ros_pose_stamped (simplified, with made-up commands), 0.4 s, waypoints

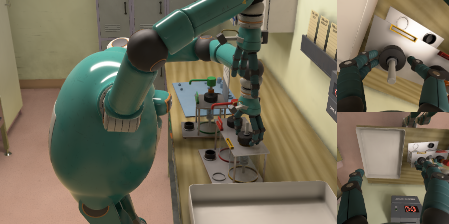R 342 -351 450, 0 0 -100, 0 100 0, 126, tips 0 -75 146, 12 74 147, -12 74 147. L 427 -145 168, 0 -1 -100, -40 92 -1, 64, tips 0 41 146, 12 -40 147, -12 -39 147. Base. Camera 1 -1374 868, 12 89 -43, 99 -13 0
right_pose: {position: {x: 0.3417, y: -0.3515, z: 0.4497}, orientation: {x: 0.000, y: 1.000, z: 0.000, w: 0.000}}
right_gripper: {position: 0.1261}
right_thumb: {thumb_x: 0.0000, thumb_y: -0.0749, thumb_z: 0.1456}
right_index: {index_x: 0.0115, index_y: 0.0736, index_z: 0.1467}
right_middle: {middle_x: -0.0115, middle_y: 0.0736, middle_z: 0.1467}
left_pose: {position: {x: 0.4271, y: -0.1447, z: 0.1681}, orientation: {x: 0.205, y: -0.979, z: 0.007, w: 0.003}}
left_gripper: {position: 0.0636}
left_thumb: {thumb_x: 0.0000, thumb_y: 0.0409, thumb_z: 0.1456}
left_index: {index_x: 0.0115, index_y: -0.0400, index_z: 0.1465}
left_middle: {middle_x: -0.0115, middle_y: -0.0395, middle_z: 0.1466}
base: {forward: 0.0000, left: 0.0000, turn_left: 0.000}

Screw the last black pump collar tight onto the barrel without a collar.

right_pose: {position: {x: 0.3417, y: -0.3516, z: 0.4497}, orientation: {x: 0.000, y: 1.000, z: 0.000, w: 0.000}}
left_pose: {position: {x: 0.4271, y: -0.1447, z: 0.1681}, orientation: {x: 0.333, y: -0.943, z: 0.007, w: 0.003}}
left_gripper: {position: 0.0642}
left_thumb: {thumb_x: 0.0000, thumb_y: 0.0419, thumb_z: 0.1455}
left_index: {index_x: 0.0115, index_y: -0.0408, index_z: 0.1465}
left_middle: {middle_x: -0.0115, middle_y: -0.0406, middle_z: 0.1466}
base: {forward: 0.0000, left: 0.0002, turn_left: 0.000}
